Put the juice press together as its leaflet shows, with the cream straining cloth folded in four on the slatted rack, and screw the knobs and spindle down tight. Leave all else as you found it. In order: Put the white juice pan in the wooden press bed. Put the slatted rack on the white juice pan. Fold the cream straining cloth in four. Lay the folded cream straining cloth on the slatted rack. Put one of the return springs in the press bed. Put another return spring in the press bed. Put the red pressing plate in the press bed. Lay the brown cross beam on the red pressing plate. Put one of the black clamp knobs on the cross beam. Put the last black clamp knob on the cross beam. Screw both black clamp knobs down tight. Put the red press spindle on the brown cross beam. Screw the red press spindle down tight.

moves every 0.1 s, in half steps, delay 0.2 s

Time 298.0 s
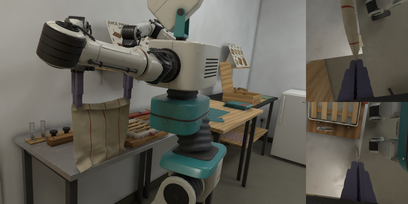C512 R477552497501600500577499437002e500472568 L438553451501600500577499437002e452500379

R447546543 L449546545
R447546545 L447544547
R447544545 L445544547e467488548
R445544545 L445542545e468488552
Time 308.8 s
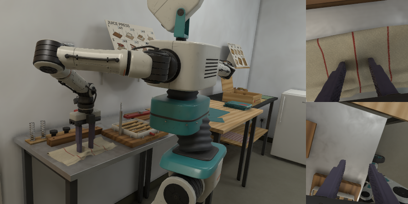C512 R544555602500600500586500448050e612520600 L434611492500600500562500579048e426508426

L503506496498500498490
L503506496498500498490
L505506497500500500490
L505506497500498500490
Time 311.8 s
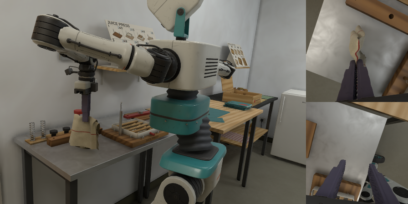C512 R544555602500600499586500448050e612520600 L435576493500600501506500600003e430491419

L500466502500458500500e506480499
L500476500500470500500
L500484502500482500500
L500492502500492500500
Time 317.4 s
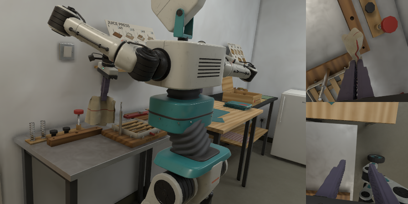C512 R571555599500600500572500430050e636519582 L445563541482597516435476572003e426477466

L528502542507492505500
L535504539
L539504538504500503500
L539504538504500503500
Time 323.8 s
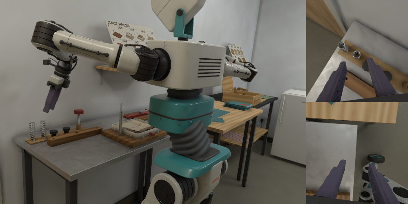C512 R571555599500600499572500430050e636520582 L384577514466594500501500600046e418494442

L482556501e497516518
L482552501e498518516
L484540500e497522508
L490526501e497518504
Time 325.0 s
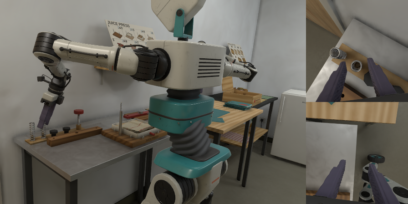C512 R571555599500600499572500430050e636520582 L378594515466594500501500600039e416502447

hold
L500496500
L500482500
L500464500
L500456500
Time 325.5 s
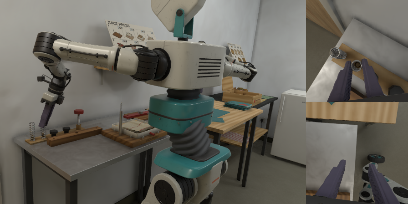C512 R571555599500600499572500430050e636520582 L378594515466594500501500600022e417502447

L500454500
L500458500
L500466500
L500482500
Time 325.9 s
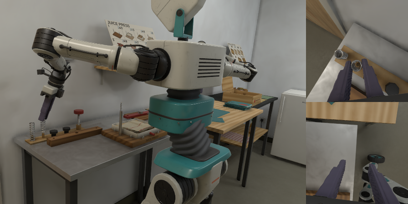C512 R571555599500600499572500430050e636520582 L378584515466594501501500600022e417498444

hold
hold
hold
L517484519500510500500
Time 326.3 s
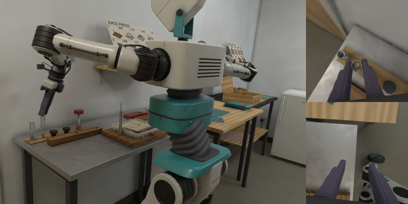C512 R571555599500600499572500430050e636520582 L378581515466594500501500600022e417497444

L538468542500520500500
L560454559500528500500e506470525
L573446569500534500500
L581444570500536500500
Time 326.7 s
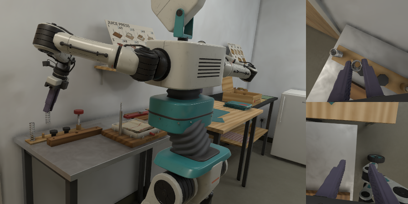C512 R571555599500600499572500430050e636520582 L383576521466594504511500599022e418496445

L585446569500538500500
L590448566500538500500
L594452562500538498500
L599456557500538498500
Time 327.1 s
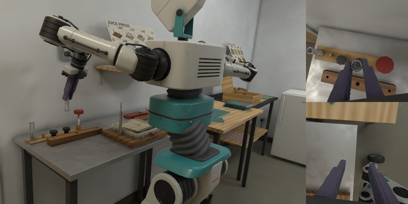C512 R571555599500600499572500430050e636520582 L404562539468594514542500591022e420487455

L601456555500536500500e519470539
L604460551500536500500e522470544
L606462548500538498500e522476542
L609466542500538498500
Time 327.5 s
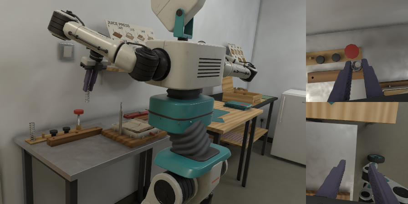C512 R571555599500600500572500430050e636520582 L424554550473594522564500577022e423483462

L612470538500538500500
L614472535500538500500
L616474533500538498500
L617478529500536498500
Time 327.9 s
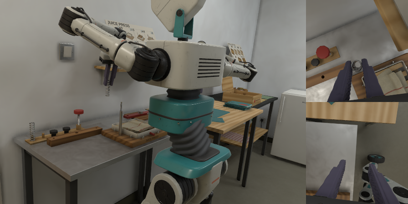C512 R571555599500600499572500430050e636520582 L448546559480594528583501555022e428478472

L618482525500536498500e536484548
L620486523502538498500e540484546
L620490519500538500500
L619496517500538500500
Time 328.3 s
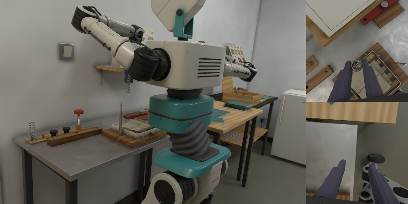C512 R571555599500600500572500430050e636520582 L475541566490594532596500529022e435475483

L613502514500534498500
L587508513500524498500
L557512512502512498500
L527510508502504498500
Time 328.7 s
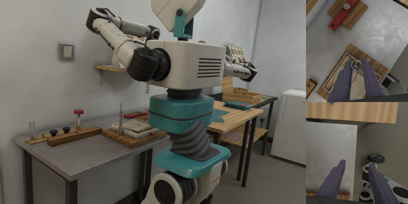C512 R571555599500600499572500430050e636520582 L500541570499594534600500503022e445474495

hold
hold
hold
L500520502
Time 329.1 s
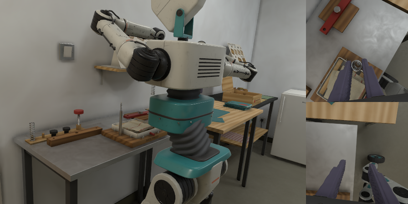C512 R571555599500600500572500430050e636520582 L505543572500594534600500499022e449475499

L500540502
L500550502
L500550500
L500542498
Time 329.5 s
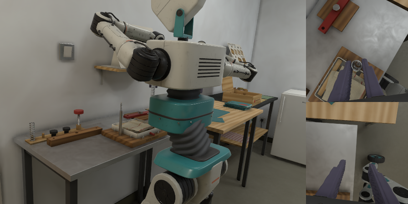C512 R571555599500600499572500430050e636520582 L505550572500594534600500500022e448478500

L500530500
L500520500
L500514500
hold
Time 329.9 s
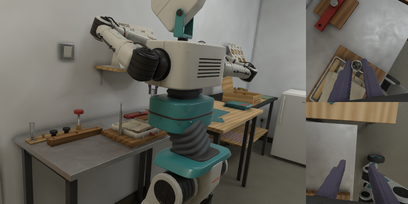C512 R571555599500600499572500430050e636520582 L505557572500594534600500500022e448481501

hold
L500500500
hold
L500504500
L500522500
L500546500e503512508
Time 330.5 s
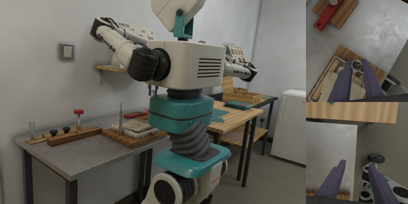C512 R571555599500600499572500430050e636520582 L505559572500594534600500500022e448482502

L500562500
L500568500
L500572498
L500570498
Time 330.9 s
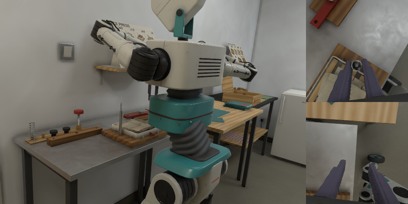C512 R571555599500600500572500430050e636520582 L505569572500594534600500500022e448487505

L500562500
L500552500
L500538500
L500524500500502500514
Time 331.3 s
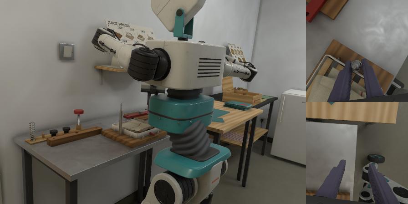C512 R571555599500600499572500430050e636520582 L505584572500594534600500499022e449494508

L500512500
L500502500500500500500
hold
L500500500
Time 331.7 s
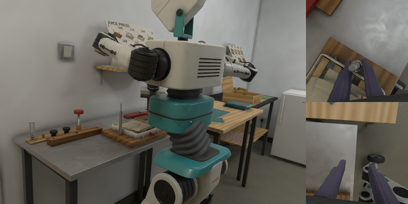C512 R571555599500600499572500430050e636520582 L505589572501594534600500499025e449496508

hold
hold
L500470500
L500436500
L498408500
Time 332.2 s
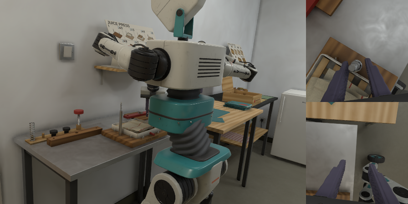C512 R571555599500600499572500430050e636520582 L505586572501594534600500499036e449494508

L498392500498498500510
L487392494498492500500
L468404485496484497500
L431434472491468495500
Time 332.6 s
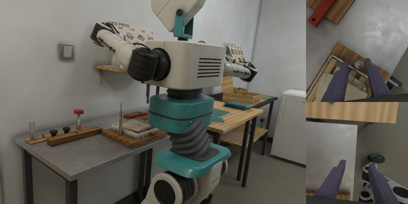C512 R571555599500600499572500430050e636520582 L504564571500594534600500502036e447483502

L401464459489454492500e458476443
L390484454489448492500
L386494453489448494500
L386502453489448494500
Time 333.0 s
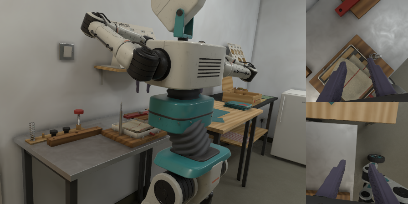C512 R571555599500600499572500430050e636520582 L488554564496596528596496528046e441478493

L386506453488448496500
L386510451490446499500e472498445
L388512451492446501500
L388512451492448501500
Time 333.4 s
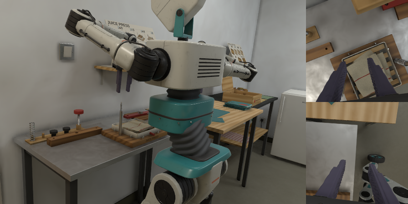C512 R571555599500600499572500430050e636520582 L463554553491598518577495564046e431479479

L388514453493448503500
L388518453493446505500
L388518451493446505500e487506464
L388520449495448505500e489504466
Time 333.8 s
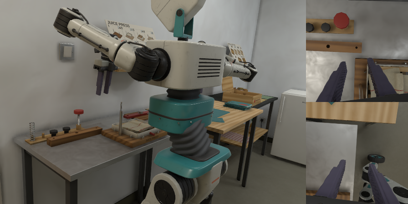C512 R571555599500600499572500430050e636520582 L434558540485599506540501592046e425481465

L390520450497448508500
L392524450499446510500
L392526450498448512500
L392526448498448514500
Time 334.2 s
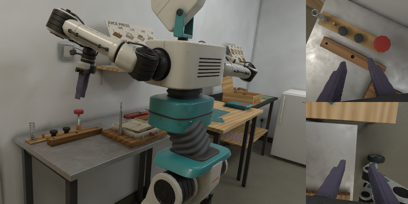C512 R571555599500600500572500430050e636519582 L413562530481598497504504600046e423482459

L395528446498448514500
L401530447500452514500e495514493
L412530449500456514500
L433522460500466512500
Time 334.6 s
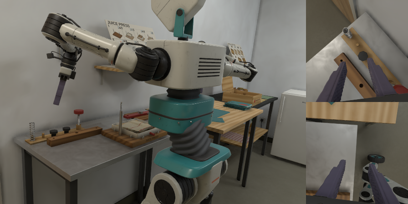C512 R571555599500600499572500430050e636520582 L389568518475596486464504593046e420487455

L455516473501478508500
L480508487501490504500
L495502495
hold
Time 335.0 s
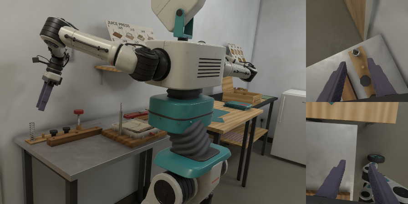C512 R571555599500600499572500430050e636520582 L376573510472594480443501582046e419490455

hold
L494522497
L487544490e492528497
L484556486e491538495
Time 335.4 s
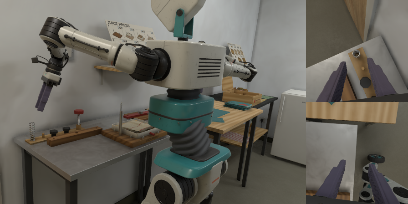C512 R571555599500600499572500430050e636520582 L376574510472594481444500583046e419490454

L482558485e492536497
L482556487e494532501
L483552489
L487540492
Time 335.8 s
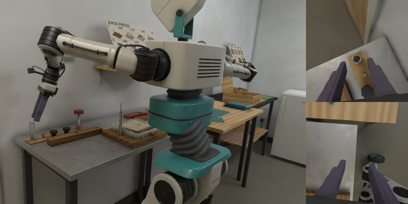C512 R571555599500600499572500430050e636520582 L372586506472594480443500582046e418497454

L493528495
L496514497
hold
hold
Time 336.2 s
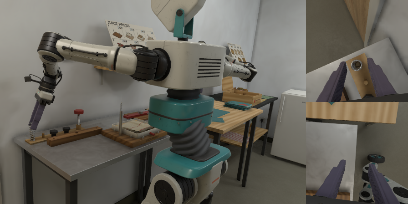C512 R571555599500600499572500430050e636520582 L370594505472594481444500583046e417502454

L500500500500500500460
L500500500500500500460
L500500500500500500460
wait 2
L500500500500500500468
hold
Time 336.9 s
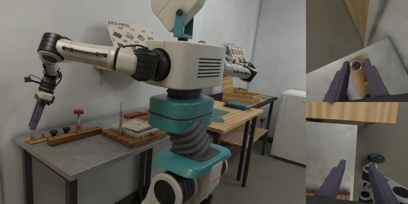C512 R571555599500600499572500430050e636520582 L370594505472594481444500583022e417502454

hold
L500496500
L500482500
L500464500
L502454500
